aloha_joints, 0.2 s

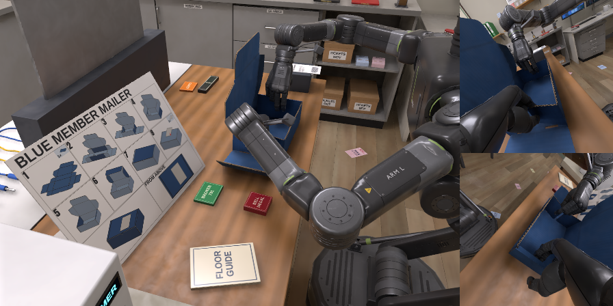R joints 92 41 -80 100 98 -78 -30, 463 -127 58, 0 -26 -97, 5 96 -26, 29, tips 15 25 124, 23 70 125, 7 69 125, -10 40 66, -22 39 59. L joints 68 46 -58 95 110 -68 -36, 465 110 44, -17 -26 -95, -21 95 -22, 0, tips 9 -46 123, 16 -56 126, 7 -45 62, -11 -42 56, -22 -42 51. Torso joints 222. Base. Camera 300 948 637, 25 -77 -59, -95 -31 0
[1.190, 0.797, -1.007, 1.665, 1.926, -1.195, -0.625, 0.00, 0.009, -0.046, 0.123, 0.016, -0.056, 0.126, 0.007, -0.045, 0.062, -0.011, -0.042, 0.056, -0.022, -0.042, 0.051, 1.612, 0.719, -1.400, 1.744, 1.719, -1.361, -0.517, 0.31, 0.015, 0.025, 0.124, 0.023, 0.070, 0.125, 0.007, 0.069, 0.125, -0.010, 0.040, 0.066, -0.022, 0.039, 0.059, 0.222, 0.000, 0.000, 0.000]

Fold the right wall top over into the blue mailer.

[1.179, 0.788, -1.021, 1.640, 1.929, -1.209, -0.625, 0.00, 0.017, -0.059, 0.117, 0.019, -0.038, 0.118, 0.006, -0.045, 0.062, -0.010, -0.042, 0.056, -0.021, -0.041, 0.052, 1.602, 0.722, -1.410, 1.737, 1.714, -1.368, -0.524, 0.14, 0.015, 0.025, 0.124, 0.023, 0.062, 0.124, 0.006, 0.064, 0.123, -0.010, 0.040, 0.068, -0.021, 0.039, 0.059, 0.221, 0.000, 0.000, 0.000]
